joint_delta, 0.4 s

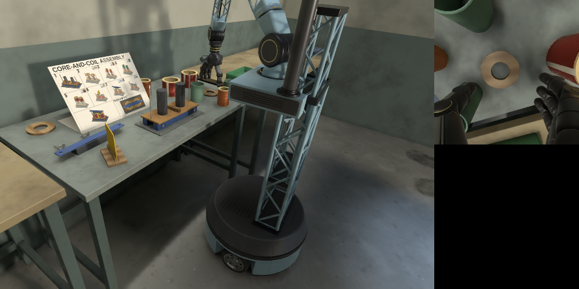R joints 23 36 -9 122 15 21 -18, 530 -281 865, 2 -2 -100, 90 -44 3, 128, tips 0 -77 176, 30 74 178, 0 74 178, -30 74 178. Torso joints 532. Base. Camera -249 1155 1394, 37 -76 -53, -87 -48 8

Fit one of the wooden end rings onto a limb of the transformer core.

R502528506500518474515501t500501501i500501500m500501500r500501500 B500500500
